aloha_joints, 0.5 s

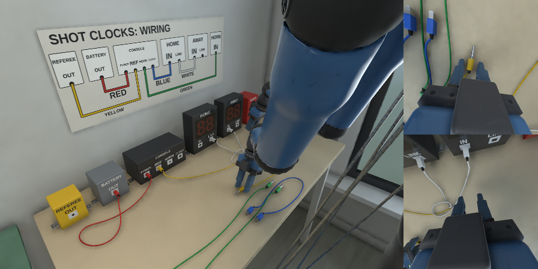R joints 23 10 90 9 -80 -23, 547 -380 111, 37 0 -93, 0 -100 0, 31. L joints -53 25 51 -14 -93 142, 375 -88 17, 1 38 -93, 100 -4 0, 31. Torso joints 787. Base. Camera -5 495 640, 63 -60 -49, -70 -71 -3
[-0.925, 0.430, 0.897, -0.240, -1.629, 2.482, 0.33, 0.406, 0.169, 1.576, 0.154, -1.393, -0.404, 0.33, 0.787, 0.000, 0.000, 0.000]

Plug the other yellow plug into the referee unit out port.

[-0.925, 0.433, 0.892, -0.240, -1.627, 2.482, 0.00, 0.405, 0.169, 1.576, 0.154, -1.393, -0.404, 0.33, 0.787, 0.000, 0.000, 0.000]
